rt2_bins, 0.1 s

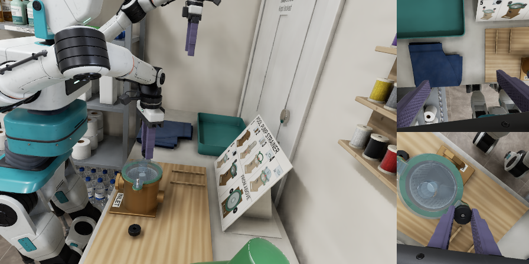R 396 -95 164, 0 0 -100, -46 89 0, 30. L 500 240 473, 0 0 -100, 9 -100 0, 128. Base. Camera 489 -868 602, 8 91 -40, 99 -3 14

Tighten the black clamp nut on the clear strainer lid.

0 128 128 128 128 128 127 214 128 128 128 128 128 128 0 128 128 128
